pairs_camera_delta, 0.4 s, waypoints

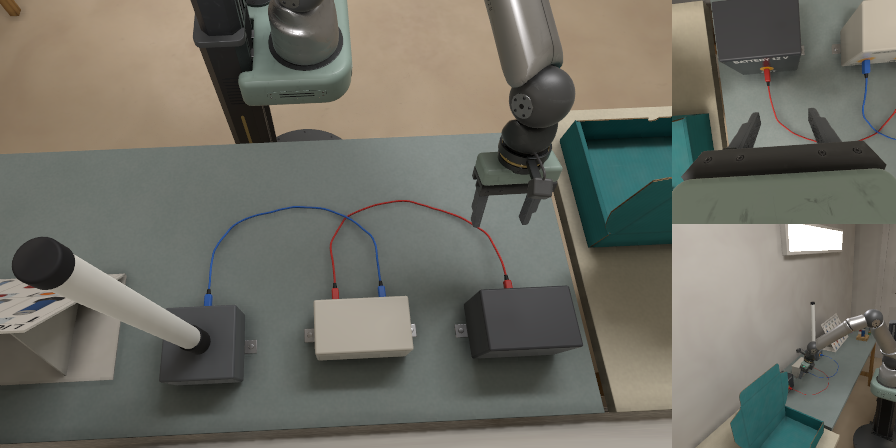R 269 -11 754, 3 68 74, -100 6 -1, 69. Base. Camera 857, 0 -38 -93

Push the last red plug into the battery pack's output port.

position x=-2 y=-6 z=-4 rotation rx=+0.1 ry=-0.2 rz=+0.1 | base forward=+0 left=+0 turn_left=+0.0
